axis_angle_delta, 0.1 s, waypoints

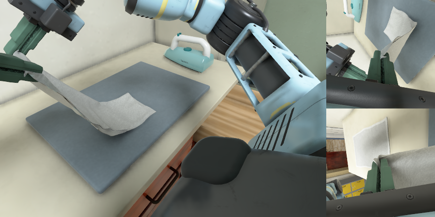R 579 -151 1178, 32 71 -63, 15 -70 -70, 3. L 468 -129 1179, 26 -77 -59, 0 61 -80, 3. Head -52 40. Camera 174 -67 1299, 47 -61 -64, -79 -61 0

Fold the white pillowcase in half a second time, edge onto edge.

right position: 0.0 1.3 5.1; rotation: 0.85 -0.52 -0.09 5.9; gripper: 0.5
left position: 0.1 1.2 5.3; rotation: 0.14 -0.55 0.82 2.0; gripper: 0.6
